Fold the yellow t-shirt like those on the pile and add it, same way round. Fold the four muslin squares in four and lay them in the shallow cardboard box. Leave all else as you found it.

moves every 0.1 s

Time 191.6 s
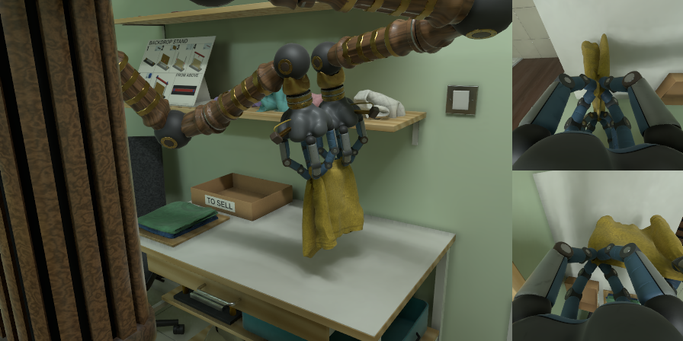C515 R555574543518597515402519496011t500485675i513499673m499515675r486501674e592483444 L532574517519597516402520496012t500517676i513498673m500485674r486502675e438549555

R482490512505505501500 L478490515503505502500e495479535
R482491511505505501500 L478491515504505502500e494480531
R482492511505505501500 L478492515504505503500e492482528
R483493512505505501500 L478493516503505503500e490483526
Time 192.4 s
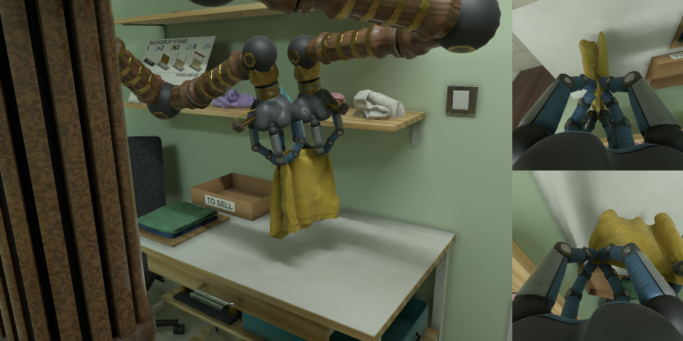C515 R541568553518595524402515515011t500485675i513498673m499515675r486501674e589489453 L513568531518596523402515515012t500517676i512498673m500485674r486502675e427532582

R483497512502507501500 L478496517502507501500e483471529
R483497512503507501500 L478496517502507502500e482470529
R483496511503507501500 L478496518502506502500e482470527
R483496511503507501500 L478496518502506502500e478477522
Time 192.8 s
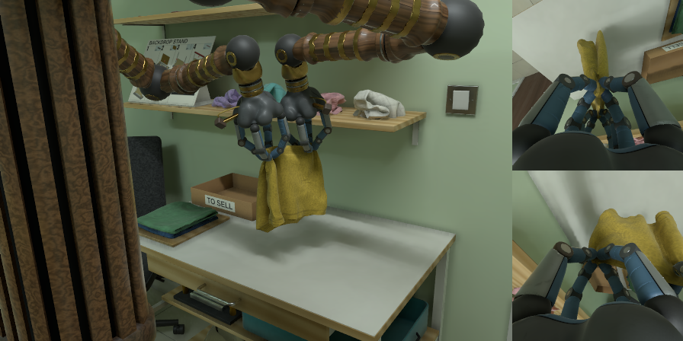C515 R533567558519595526404512525011t500485675i513498673m499515675r487501674e586492461 L504567540519595525404513525012t500517676i512498673m500485674r486503675e419519595

R483497512503507501500 L479497518502507502500e474485517
R483498512503506501500 L479497519502507501500e473488513
R483498512503506500500 L479497519502506501500e471489513
R483497512502507500500 L480497519502506501500
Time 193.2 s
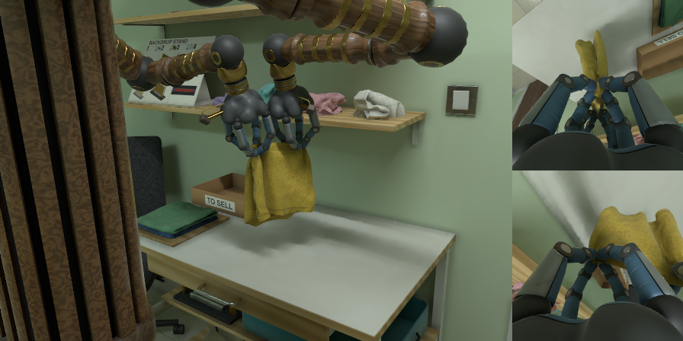C515 R526566564520594528407509535011t500485675i513498673m500515675r487501674e583496468 L494566548520595526407510536012t500517676i512498673m499485674r485503675e407513601

R484498511502507501500 L480497520503506501500m501525484
R484499511503507501500 L480498520503507502500
R483498511503507501500 L481498519502507502500
R483498511503507501500 L480497519502506501500
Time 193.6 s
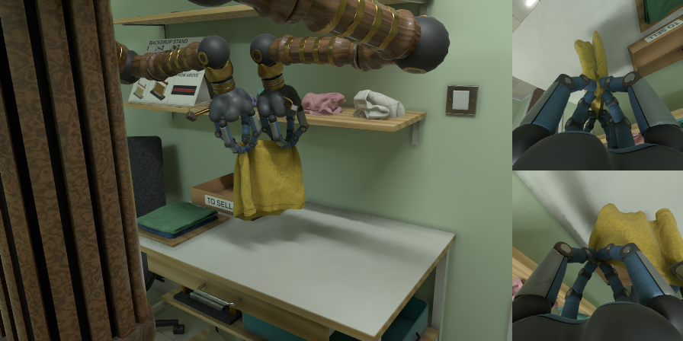C515 R519565569521594528411506545011t500485675i513498673m500515675r487501674e578499476 L486566557521594527411506546012t500517676i512498673m499485674r485503675e393508605

R484499511503507501500 L480498520503506501500
R483499512503507501500 L481498520503507501500e469482507
R484499512503506501500 L481499519503507501500e468482506
R484499511503506500500 L481499520503506501500e468482504
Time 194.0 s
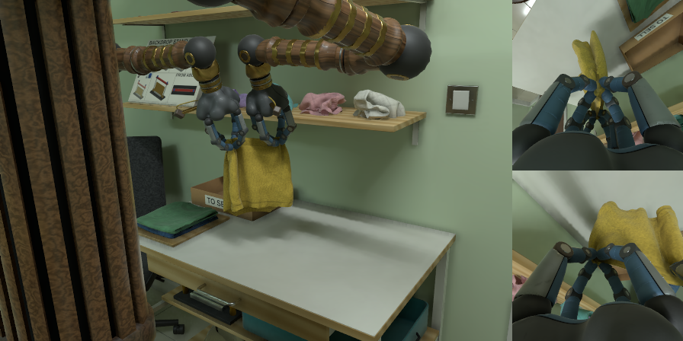C515 R512565574522593530416502554011t500485675i513498673m500515675r487501674e573503483 L477565566522593529416503555012t500517676i512498673m499485674r485503675e379501608

R484499511503507501500 L482498519502507501500e469483501
R484499511503508502500 L482498519502507502500
R484500511503507502500 L482499520503507502500
R483500511503507501500e486504517 L483499520503507502500
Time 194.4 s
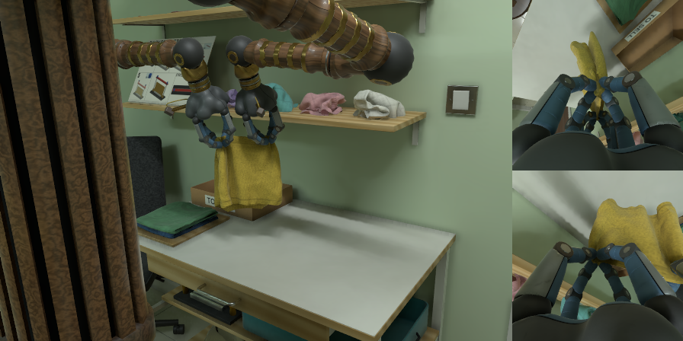C515 R504565580523592531422498563011t500485675i513498673m500515675r487501674e567506490 L469565575523593529423499563012t500517676i512497673m499485674r485503675e365493608

R484499511503507501500 L483499521503507502500
R484499511503507502500 L483499521503507502500
R484499510503508502500 L483499521503507502500
R484500511504508502500 L484498522503507502500
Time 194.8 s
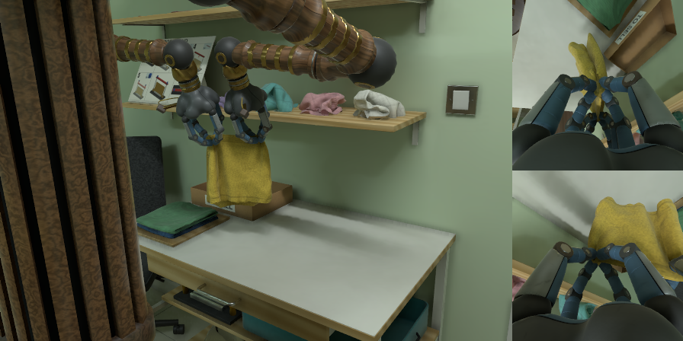C515 R496565585524592532430494571011t500485675i513498673m500515675r487501674e560508497 L461565585523592531430494571012t500517676i512497673m499485674r485503675e352485606

R483500511504507502500 L484498522503507501500
R483499511503507502500 L484499522504507501500e476479494
R483499511503507502500 L485499522504508502500e478478495
R484499511503507502500 L485498523503508502500e479480493
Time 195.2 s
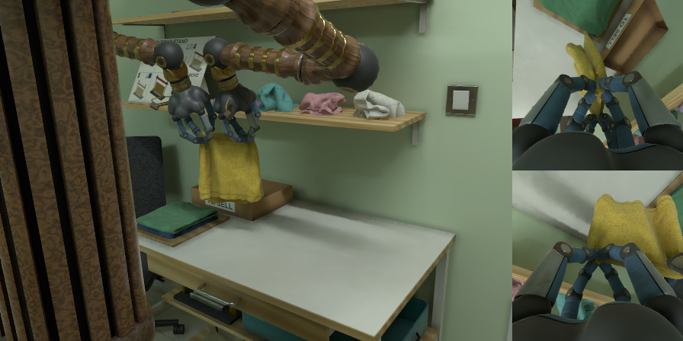C515 R488565591525591533439488578011t500485675i513498673m500515675r487501674e553511503 L454565595524592532439489579012t500517676i511497673m499485674r485503675e341476604

R484499511504507502500e484501514 L485498523503507502500e480482492
R483499511504507501500 L486498523503507502500e482481493
R483499511503507502500 L486499523503507502500
R483499512503507502500 L486499523503507501500
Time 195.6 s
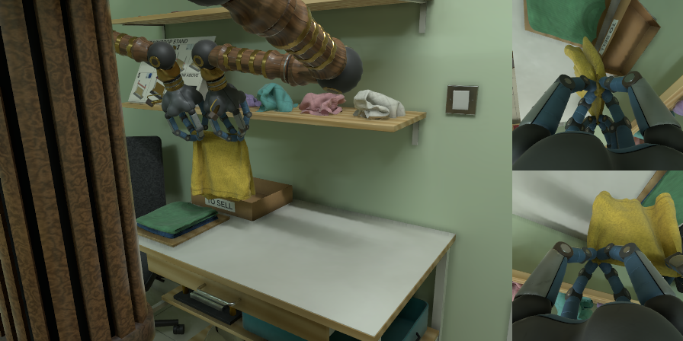C515 R481565596526591534448483584011t500485675i513498673m500515675r487501674e545512509 L447565605525591533449484584012t500517676i511497673m498485674r485503675e333468600

R483499512503507502500 L487498523503507501500
R483500511503507502500 L486498523504507502500
R483499512504507502500 L487499523503507502500
R484499513504506502500 L488499523503506501500
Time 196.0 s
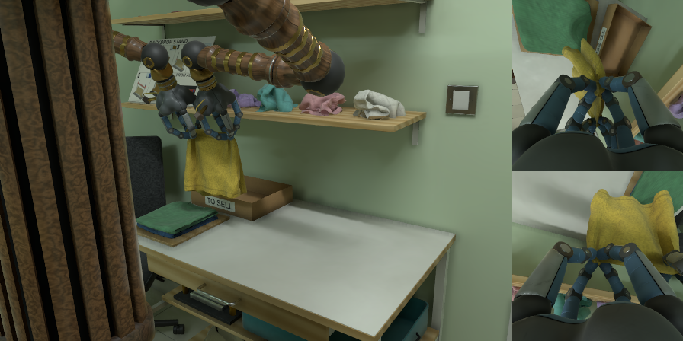C515 R473565603527590535459478588011t500485675i513498673m500515675r487501674e536513514 L440566615526591534459479589012t500517676i511497673m498485674r485504675e327461596

R485500514503505501500e482497513 L488499523503505501500
R485500514503505501500 L488499523503505502500
R485500515503505502500 L489500523503505502500
R486500516503505502500 L489501524502505501500
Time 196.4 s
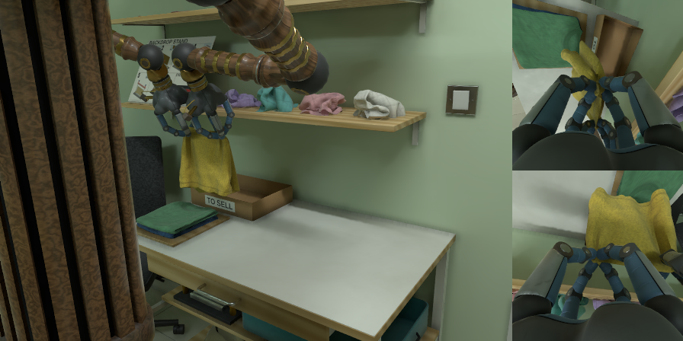C515 R466565610528589536467474591011t500485675i513498673m500515675r487501674e528512519 L435566626526590535467474591012t500517676i511497673m498485674r485504675e324455594

R487500518503505502500 L489501524502505501500
R487501519503505502500 L489500524503505501500
R487501518503505501500e478494512 L490501524503506501500e503489501
R487501518503505501500e478493512 L491501524503505502500
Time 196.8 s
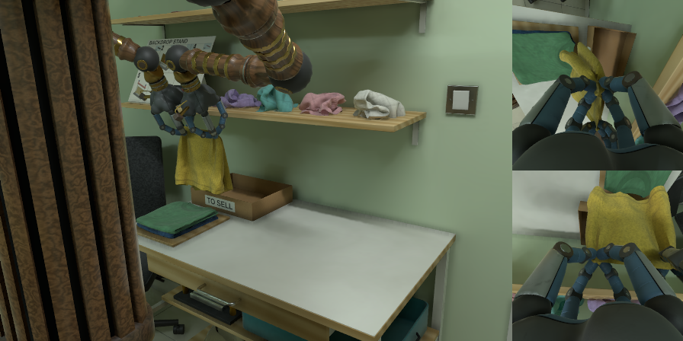C515 R460566619529589536475470592011t500485675i513498673m501515675r487501674e518511524 L430567638528589535475471592012t500517676i511497673m498485674r485504675e323450593

R488501517503504502500 L492501522503504502500
R491501515502503502500 L494501518502504501500
R494500511502503501500 L495500513501503501500
R495499506 L496499508501502501500
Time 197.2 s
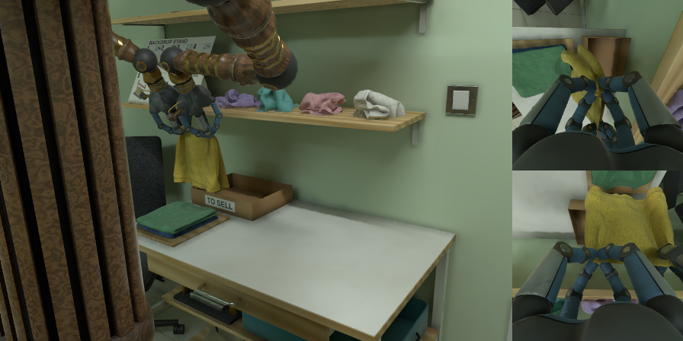C515 R455567626529588537482468593011t500485675i513498673m501515675r487501674e510510528 L427568647528589536481468593012t500517676i511497673m498485674r485504675e325447593

R497498502 L499499503501501500500
R500498499501500500500 L500499500
hold
hold
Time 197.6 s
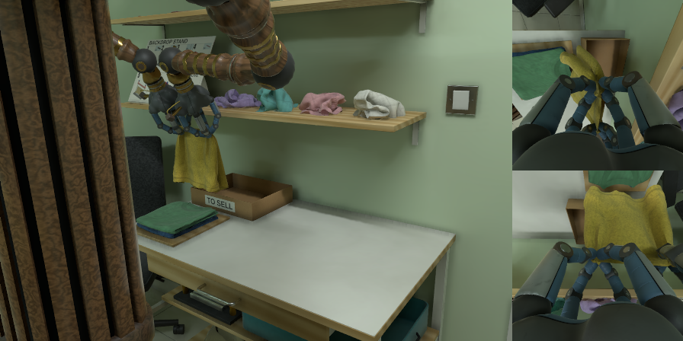C515 R454567627529588537482467593011t500485675i513498673m501515675r487501674e509509528 L426568648528589536482468593012t500517676i511497673m498485674r485504675e325447593

hold
hold
L500498498
hold
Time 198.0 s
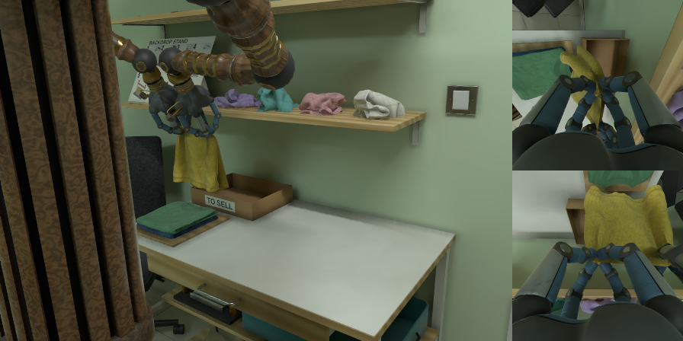C515 R454567627529588537482467593011t500485675i513498673m501515675r487501674e509509528 L426568648528589536482468593012t500517676i511497673m498485674r485504675e325447593

hold
hold
hold
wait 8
R502500499502500499500 L502500499502500499500
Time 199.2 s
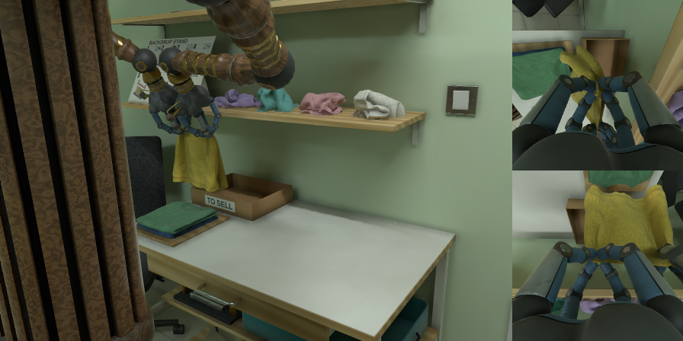C515 R454567627529588537482467593011t500485675i513498673m501515675r487501674e509509528 L426568648528589536482468593012t500517676i511497673m498485674r485504675e325447593

R504502501503500498500 L504501501503500498500
R506505502504500497500 L505504502505500497500
R507506502506500496500 L505506502506500496500
R506509501506500496500 L505508502507500495500
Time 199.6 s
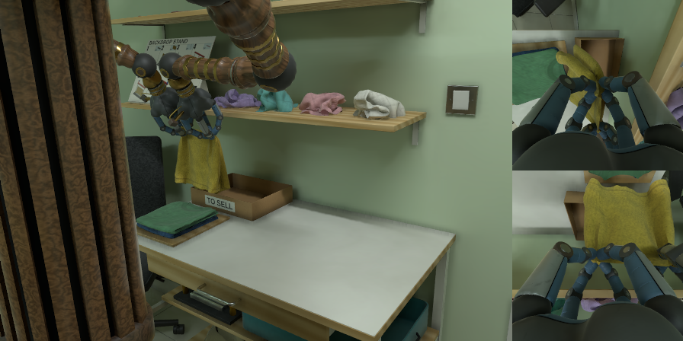C515 R457569629533584543480462590011t500485675i513498673m501515675r487501674e510511527 L429570650532585542481463591012t500517676i511497673m498485674r485504675e322455592

R505510500506500496500 L504508501507500495500
R504511499506500496500 L503510500507500495500
R503511498506500496500e497504499 L502511499507500495500
R502513498505500496500 L501512498506500496500
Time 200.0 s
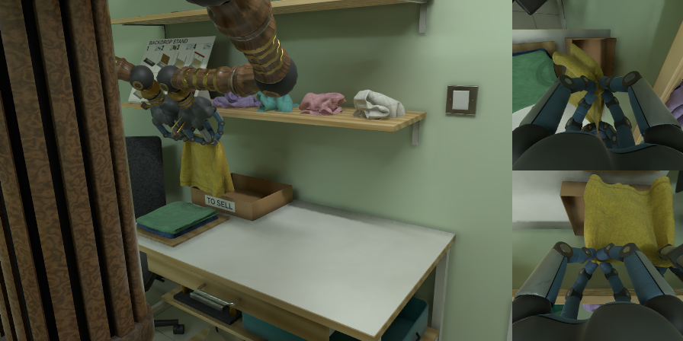C515 R459575630538578550478455587011t500485675i512498673m501515675r487501674e511514525 L431575651538578550478455587012t500517676i511497673m498485674r485504675e315471588

R501514498504500497500 L500514498504500496500
R500517497504500497500 L500517498504500497500
R499518496503500498500 L500518497504500498500
R499517496502500498500 L499516497503500498500
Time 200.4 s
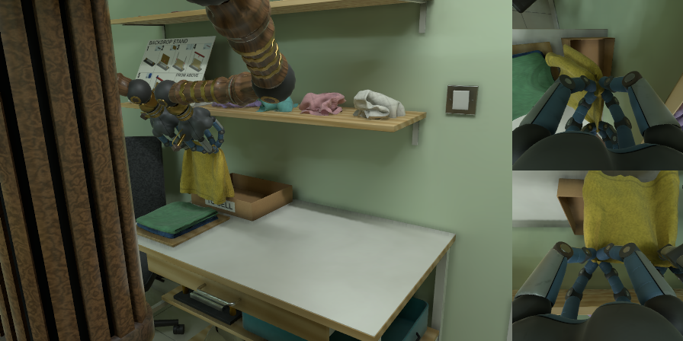C515 R459582629541573554476452584011t500485675i512498673m501515675r487501674e509518524 L431582650541573554476452584012t500517676i511497673m498486674r485504675e312485583

R499514496502500498500 L498514497502499498500
R497513495502500499500 L497512495
R496512493e495504499 L496511494501500499500
R496511491 L495511492
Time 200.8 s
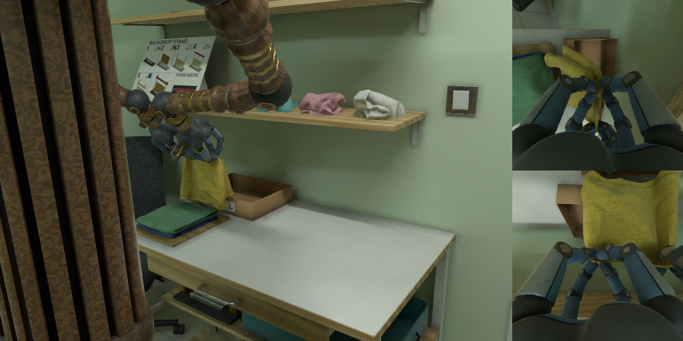C515 R457589628542571556475450583011t500485675i512498673m501515675r487501674e507521523 L430588649542571556474451583012t500517676i511497673m498486674r485504675e311493579

R495510490 L494511491501500500500
R493510489501500500500 L492510489501500500500
R491510487501500499500 L491509487
R490509485 L490508486501500499500
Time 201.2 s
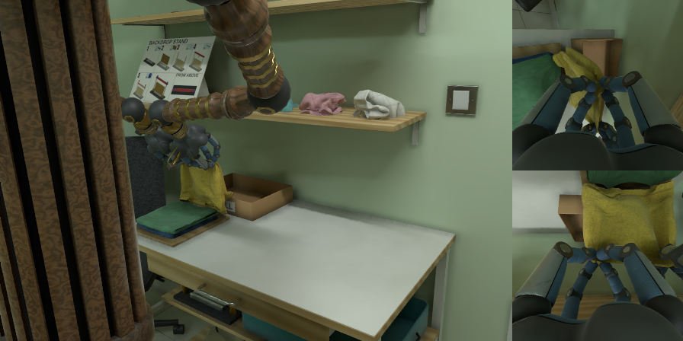C515 R454594624543571556475450582011t500485675i512498673m501515675r487501674e506524521 L426593645543571556474450583012t500517676i511497673m498486674r485504675e308498574

R489508485 L489508485
R488507484501500500500e493505499 L487508484501500500500
R488507482e494504499 L487507483501500500500
R488505483 L488505483
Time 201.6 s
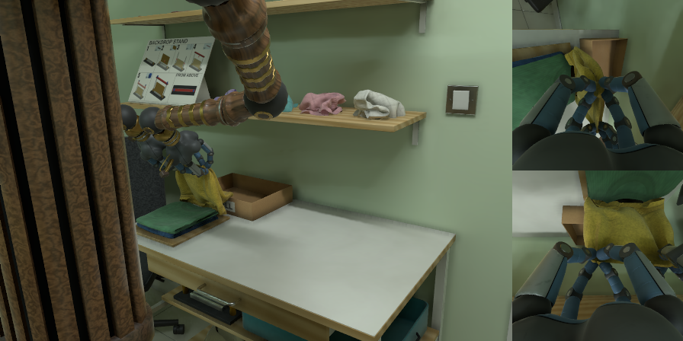C515 R449597617543570557474449582011t500485675i512498673m501515675r487501674e504527520 L421597638543570557474449582012t500517676i511497673m498486674r485504675e303502566

R489504485501500499500 L489503485
R492502488 L491502489
R495501491 L495501492
R498500495 L498500495
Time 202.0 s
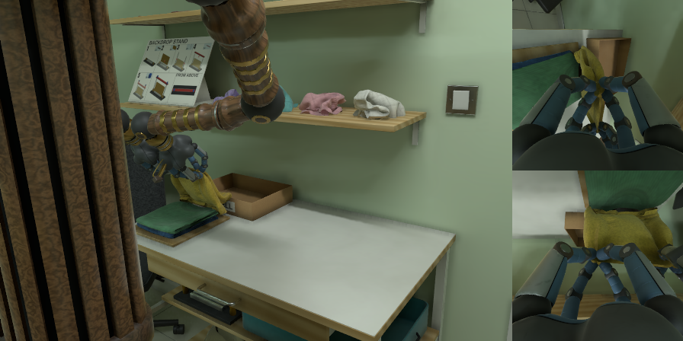C515 R445599612543569558474448582011t500485675i512498673m501515675r487501674e502529518 L417599633543570557474449582012t500517676i511497673m498486674r485504675e299503561

R500499497
hold
hold
hold
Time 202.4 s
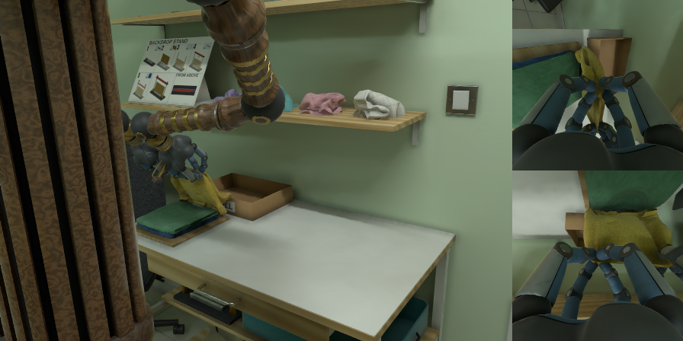C515 R445599612543569558474449582011t500485675i512498673m501515675r487501674e503529518 L417599633543570557474449582012t500517676i511497673m498486674r485504675e299503561

L499498499501500499500
hold
hold
hold
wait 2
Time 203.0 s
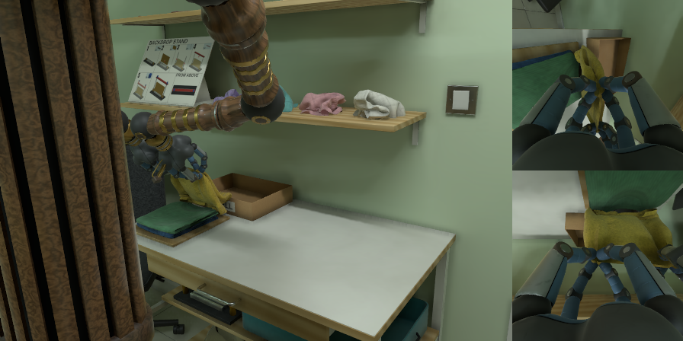C515 R445599612543569558474449582011t500485675i512498673m501515675r487501674e502529518 L417599633544569557473449582012t500517676i511497673m498486674r485504675e299504560

L500499498
hold
R501499499 L501499500 B499500500
R502499501 L502499502 B497500500
R504499503 L503499503 B494500500
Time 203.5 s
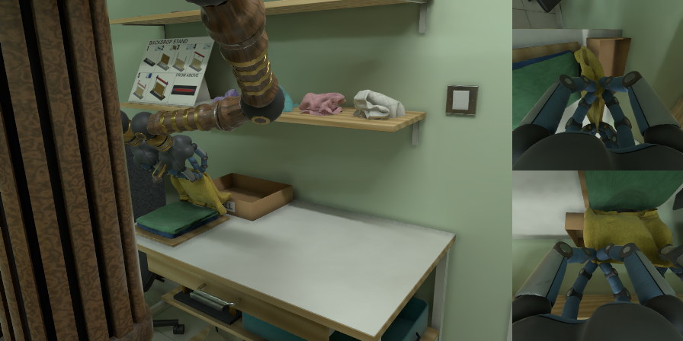C515 R445599612543569557474449582011t500485675i512498673m501515675r487501674e502529518 L417599633544569557473449582012t500517676i511497673m498486674r485504675e299504560

R505499504 L505498504 B492500500
R506498505 L506498506 B490500500
R508498507 L507498508 B488500500
R509499509 L508499509 B487500500
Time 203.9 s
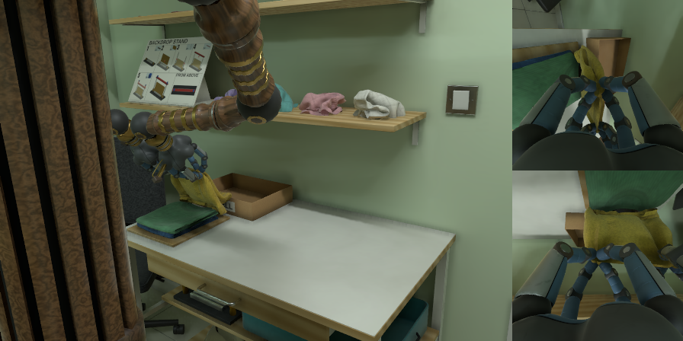C515 R445599612544569557474449582011t500485675i512498673m501515675r487501674e500528515 L417599633544569557473449582012t500517676i511497673m498486674r485504675e299504560

R509499509 L509499509 B486500500
R509499509e500494504 L509498510 B485500500
R510499510 L509498510 B485500500
R509498510 L508499510 B486500501
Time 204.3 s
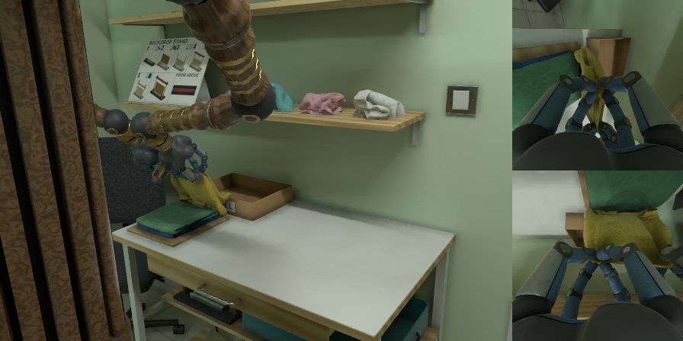C515 R445599612544569558474449582011t500485675i512498673m501515675r487501674e497526511 L417599633544569557473449582012t500517676i511497673m498486674r485504675e299504560

R509499509 L509499509 B486500501
R508499508 L508499509 B487500500
R507499507 L507498508 B488500500
R507499506 L506498506e507501507 B490500500
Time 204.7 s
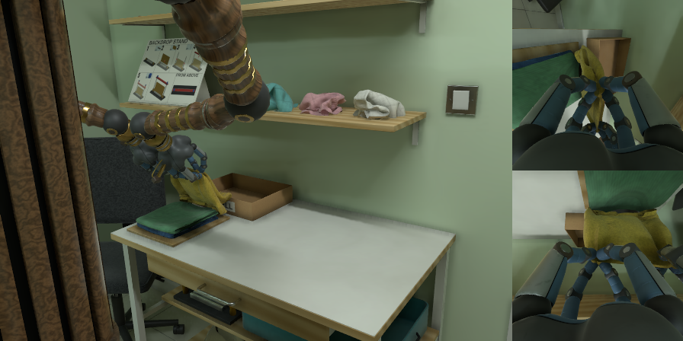C515 R445599612544569558474449582011t500485675i512498673m501515675r487501674e493525507 L417599633544569558473449582012t500517676i511497673m498486674r485504675e299504560

R505499504 L505499505e506501506 B492500500
R504498503 L504499503e505500505 B494500500
L502499502e503500503 B496500500
R501499499 Le501500501
